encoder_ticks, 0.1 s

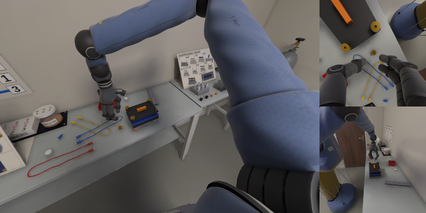R joints 118 20 -111 115 -70 19 33, 654 7 131, 0 0 -100, -87 50 -1, 32, tips 0 -28 177, 15 26 178, -15 27 178. Torso joints 618. Base. Camera 135 -37 591, 69 -29 -66, -39 -92 0
3392,2274,787,3351,1255,2265,2425,32,0,-28,177,15,26,178,-15,27,178,618,0,0,2048

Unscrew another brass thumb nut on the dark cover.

3406,2291,792,3364,1248,2279,2616,32,0,-28,177,15,26,178,-15,27,178,618,0,0,2048
